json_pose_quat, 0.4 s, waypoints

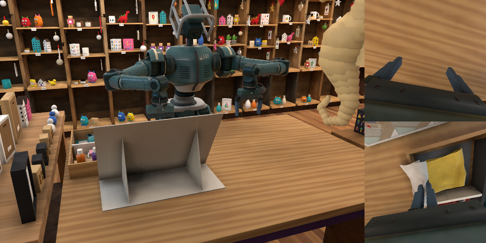R 513 -300 109, -1 0 -100, -1 -100 0, 8. L 420 170 121, 0 0 -100, -2 -100 0, 110. Base. Camera 1637 -562 560, -90 29 -33, 31 95 -1
{"right": {"position": [0.513, -0.300, 0.109], "rotation": [0.002, 1.000, -0.006, -0.004], "gripper": 0.008}, "left": {"position": [0.420, 0.170, 0.121], "rotation": [0.002, 1.000, -0.010, 0.000], "gripper": 0.110}, "base": [0.000, 0.000, 0.000]}

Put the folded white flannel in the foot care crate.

{"right": {"position": [0.512, -0.371, 0.085], "rotation": [-0.002, 1.000, -0.005, -0.002], "gripper": 0.004}}
